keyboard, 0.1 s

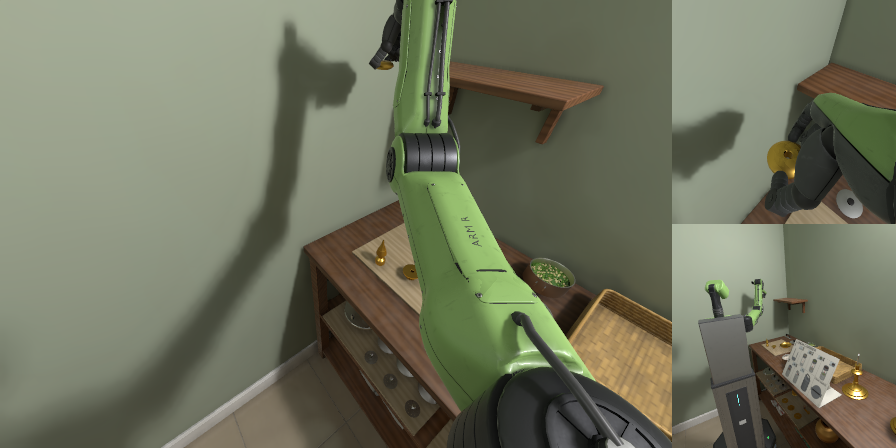R 94 106 648, -40 88 24, 51 0 86, 25, tips 17 20 107, 16 76 108, 7 45 63, -10 43 57. Base. Head -33 40. Camera 641, 0 64 77, 100 0 0

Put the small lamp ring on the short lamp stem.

> x15 B -13 0 0.9
